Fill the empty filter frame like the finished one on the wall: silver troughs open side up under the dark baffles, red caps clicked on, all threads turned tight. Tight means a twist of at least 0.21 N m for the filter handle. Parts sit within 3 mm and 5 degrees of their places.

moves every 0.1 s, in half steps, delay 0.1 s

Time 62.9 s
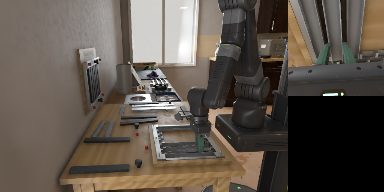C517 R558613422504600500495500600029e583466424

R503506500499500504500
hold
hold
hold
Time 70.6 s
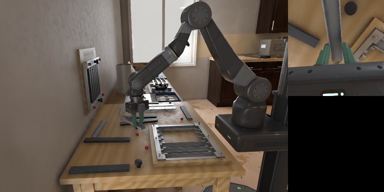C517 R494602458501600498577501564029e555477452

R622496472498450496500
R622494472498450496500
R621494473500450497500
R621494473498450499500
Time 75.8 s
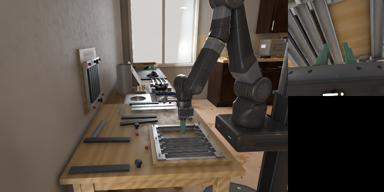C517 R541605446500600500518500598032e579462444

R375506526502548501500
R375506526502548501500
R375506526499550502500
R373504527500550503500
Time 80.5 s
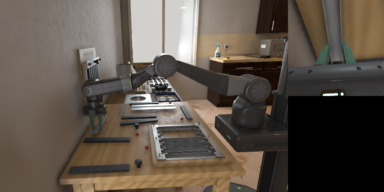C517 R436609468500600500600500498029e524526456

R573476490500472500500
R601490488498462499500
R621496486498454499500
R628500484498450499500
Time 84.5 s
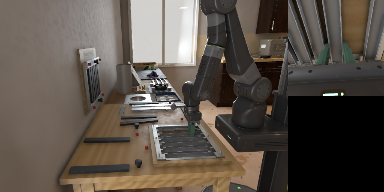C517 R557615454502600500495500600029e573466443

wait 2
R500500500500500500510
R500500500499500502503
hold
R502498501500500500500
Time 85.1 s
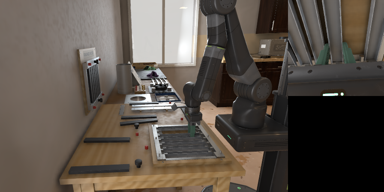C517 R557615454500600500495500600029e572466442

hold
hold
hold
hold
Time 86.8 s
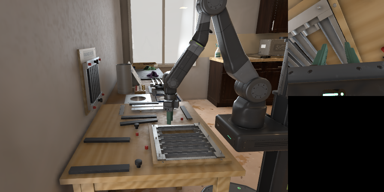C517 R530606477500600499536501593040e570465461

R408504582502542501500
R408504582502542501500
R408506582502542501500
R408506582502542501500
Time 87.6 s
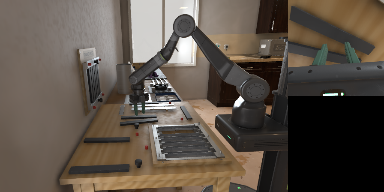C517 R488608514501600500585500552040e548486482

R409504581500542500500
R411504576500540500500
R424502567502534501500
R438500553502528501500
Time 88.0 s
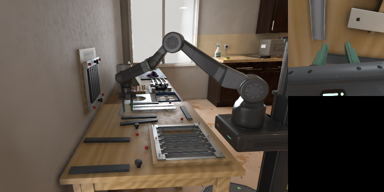C517 R468610532501600499597499522040e538505492

R458500535500520503500
R475500521500512503500
R490498509
hold
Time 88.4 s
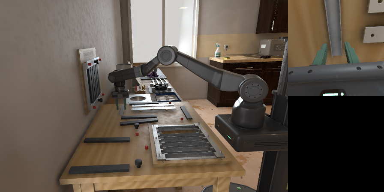C517 R458610541500600499600500506040e533519496

R503498497502500501500
hold
hold
R501498498
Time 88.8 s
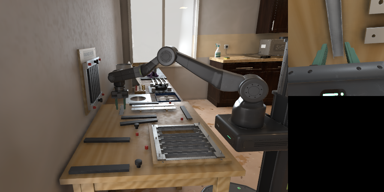C517 R457610541500600500600500506040e533519496

hold
hold
R503496497
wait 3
R505508497
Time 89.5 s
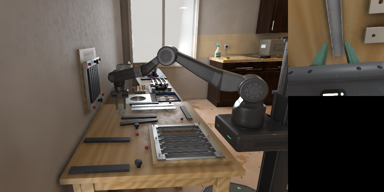C517 R457610541500600500600500506040e533519496

R508520496
R507524495
R503522497
R501514498
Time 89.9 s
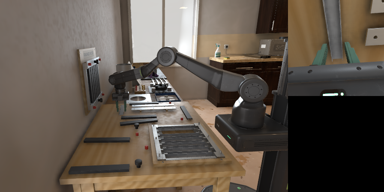C517 R458614540500600500600500506040e532520496

hold
hold
R501496498500498500460
hold
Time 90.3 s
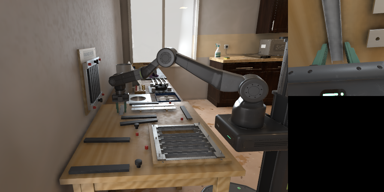C517 R458616540500600500600500506040e532521497

hold
hold
hold
hold
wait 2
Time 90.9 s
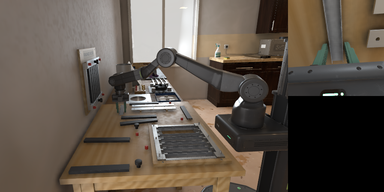C517 R458616540500600500600500507030e532521497

hold
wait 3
R503486497
R503472497
R507452495500498500500
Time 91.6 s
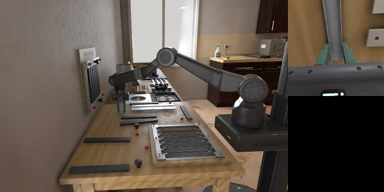C517 R458614540500600500600500507029e532520497

R515442489500494500500
R532450474500486500500
R553470458500476500500
R575484440500466500500
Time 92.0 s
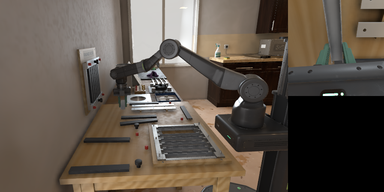C517 R463604536500600499599500515029e536510494

R590492429498460499500
R598494423498456499500
R601494422497456497500
R601494422497456497500
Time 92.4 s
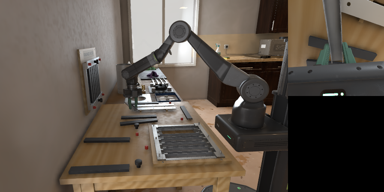C517 R483603521500600498589501545029e546490487

R599496424498456499500
R599496421500456497500
R601494422498456496500
R601494422498456496500
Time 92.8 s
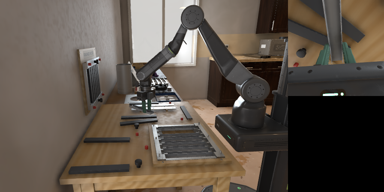C517 R505602504502600498569500572029e557476478

R599496424498456499500
R599496424498456499500
R599496424500456497500
R599496424500456497500
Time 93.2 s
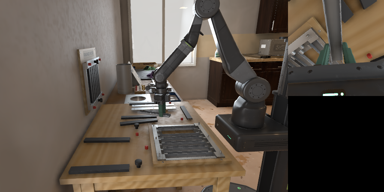C517 R527601487504600498541500591029e569466469

R599496424498456496500
R596496429498458496500
R586498434500462497500
R569506448498470499500
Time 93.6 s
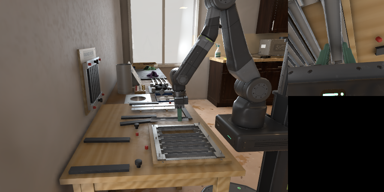C517 R548601471506600500509500600029e580459459

R548516464498478499500
R525522482
R511522493500496500500
R504514498
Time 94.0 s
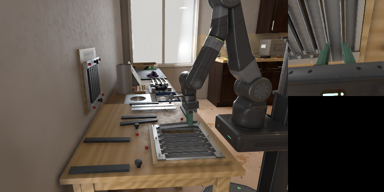C517 R557605465507600501495500600029e583459453

hold
hold
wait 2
R499500502
hold
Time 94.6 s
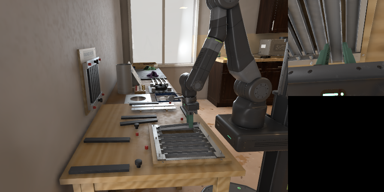C517 R557606464507600501495500600029e581460453

hold
R502500501
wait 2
R500508500
R500516500
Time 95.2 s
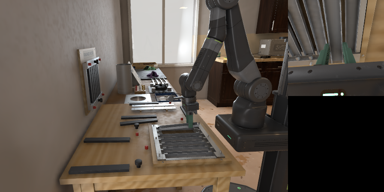C517 R557606465507600501495500600029e580460453

R499520502500500497500
R500518500499500494500
R497512500
R497508500
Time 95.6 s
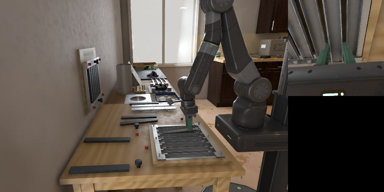C517 R556611465510600500494500600029e574463452

R499512502499502507500
R502516501500502513500
R503514500500502513500
R503510500500502510500
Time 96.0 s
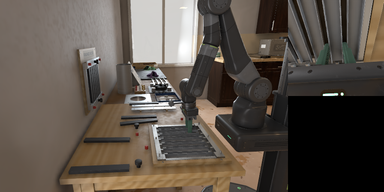C517 R556614465504600500495500600029e572465452

R502506501
hold
hold
R502498501500500500510
R502498501500500500503
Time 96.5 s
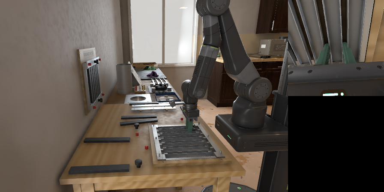C517 R556615465500600500495500600029e570466451

hold
hold
hold
hold
hold
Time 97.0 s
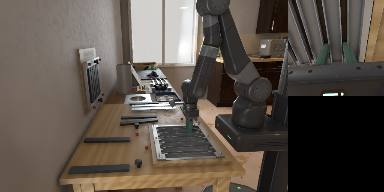C517 R556615465500600500495500600032e570466451

hold
R500488500
R500476500
R496460505
R487452513500498500500
R468466526500496500500
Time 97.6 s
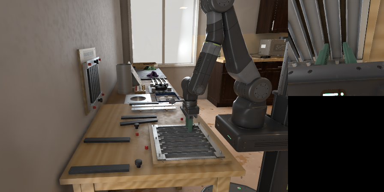C517 R556610465500600500495500600032e577462453

R447486539500494500508
R426502555500494500500
R411508566500492500500
R403510570500490500500
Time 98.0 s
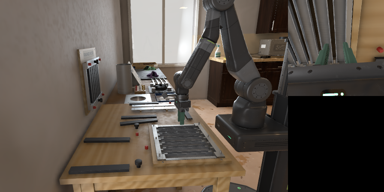C517 R544605473500600499491501600032e577461459

R402512572502490501500
R403512573502492501500
R406510570502492501500
R418508562502492501500
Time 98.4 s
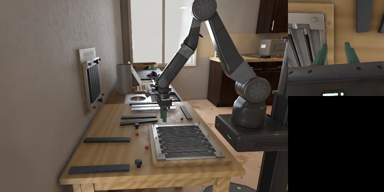C517 R522608489501600499484501599040e564470469

R434506549502494501500
R456504531502496501500
R475502518
R489500507
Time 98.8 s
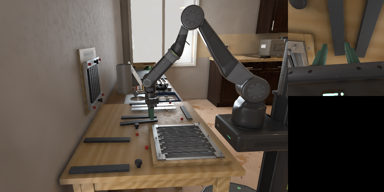C517 R507610500501600500479501598040e556477475

R499500502
hold
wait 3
R503498497
hold
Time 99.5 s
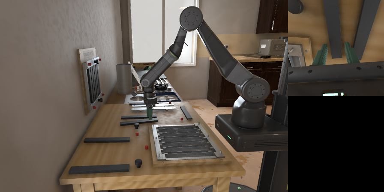C517 R506610502500600500479500598040e555478476

hold
hold
R503508500500498500500
R504520501
R503524500
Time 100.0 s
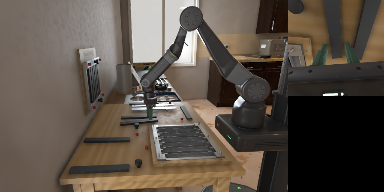C517 R506611501500600500478500598040e555478476

R501522498
R501514498
hold
hold
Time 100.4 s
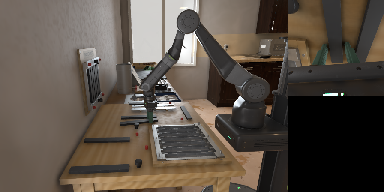C517 R506616501500600500478500598040e552481476

R503496500500500500460
hold
hold
hold
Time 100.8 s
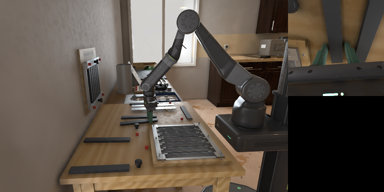C517 R506615501500600500478500598039e552481476

hold
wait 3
R501488498
R503472497
R505452494
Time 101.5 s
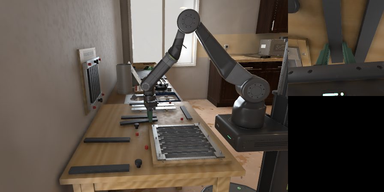C517 R506614501501600500478500598029e553480476

R512442486
R525452464500502500500
R539470441500504500500
R555484418501504498500
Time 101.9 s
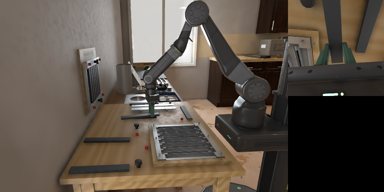C517 R510604496500600500479500598029e560473473

R566492402500506497500
R571496395498506499500
R573496394498506499500
R573496394500506497500
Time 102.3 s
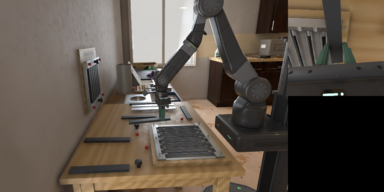C517 R524602474502600501483500599029e569466461

R573496394500506497500
R573496394498506499500
R574496392498508499500
R574496392498508499500
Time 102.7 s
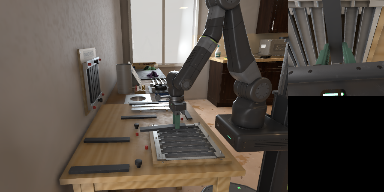C517 R540602451503600501488499599029e579461448

R571496393498506499500
R569496398497506497500
R562498406497506497500
R551508426
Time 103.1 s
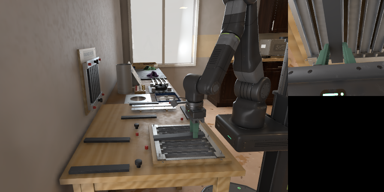C517 R555601428504600501493499600029e590458436

R536516447498502499500
R520522470498502499500
R507524488498502499500
R501514498
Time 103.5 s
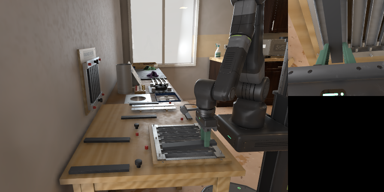C517 R562605418505600501495500600029e593460428

hold
hold
hold
R500500500
R500506500
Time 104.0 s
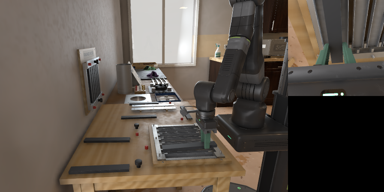C517 R562606418505600500495500600029e592461427

R499514502
R499516502
R500514500500498500500
R500510500500498497500
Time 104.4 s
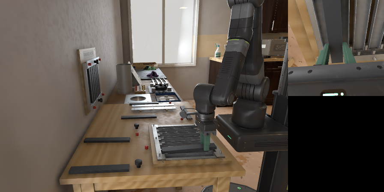C517 R562609418505600500495500600029e589463425

R497506500
R496506502500500503500
R499510502499500507500
R501512498500500510500
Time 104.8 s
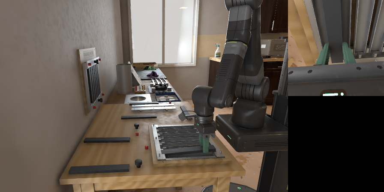C517 R561611418506600501494500600029e587464423

R501510498499502507500
R503506500499500504500
hold
hold
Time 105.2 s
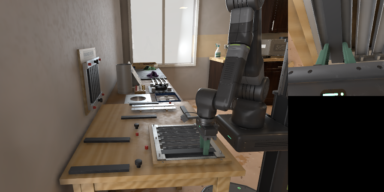C517 R562613417500600500495500600029e587466420

hold
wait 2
R500498503
R499498504
hold
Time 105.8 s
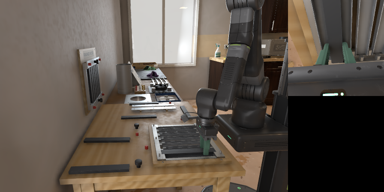C517 R562613417500600500495500600029e587466420

hold
hold
R502500501500500500510
R502500501500500500503
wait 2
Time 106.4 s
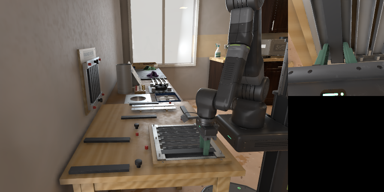C517 R561613418500600500495500600039e587466420

hold
hold
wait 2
R502486501
R499472502
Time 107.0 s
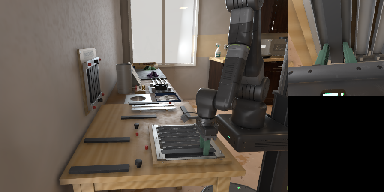C517 R562613418500600500495500600032e587466420

R490460500
R477458496
R451472490
R422488482500500500508
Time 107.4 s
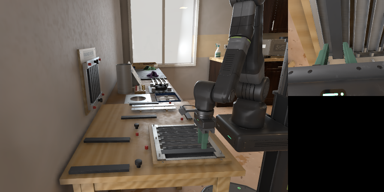C517 R558605417500600500495500600032e592461427

R397498474
R381500471
R375500469
R375500469
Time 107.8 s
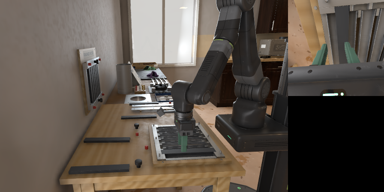C517 R534604411501600500494500600040e582466426

R375500469
R374498471
R375498469
R377498470
